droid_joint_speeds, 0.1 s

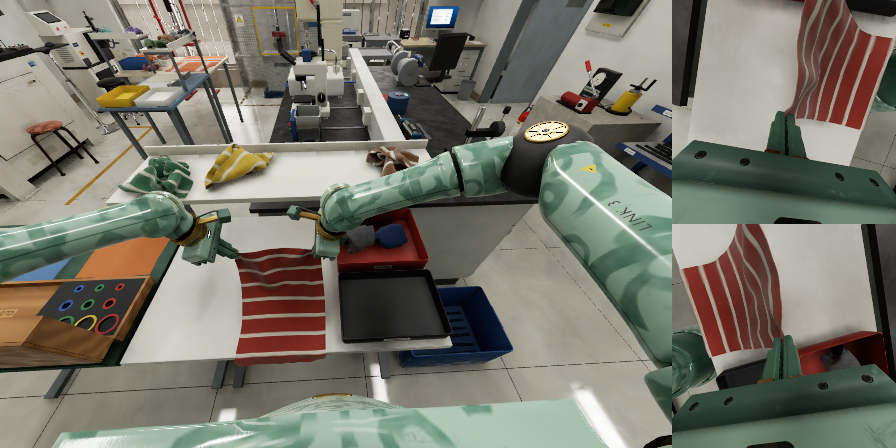R joints 95 12 -118 93 92 -50 11, 461 30 198, 19 31 -93, 98 -4 19, 2. L joints 73 59 -91 103 98 -63 -29, 466 254 193, 20 -30 -93, -98 -3 -20, 2. Torso joints 451. Base. Head -3 48. Camera 112 -4 687, 67 -3 -74, -5 -100 0

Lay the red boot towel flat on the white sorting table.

[-0.19, -0.15, -0.09, -0.38, -0.25, 0.16, -0.07, 1.00, -0.18, -0.22, 0.01, -0.36, -0.31, 0.30, -0.15, 1.00, -0.001, 0.000, 0.000, 0.00, 0.00, 0.00]
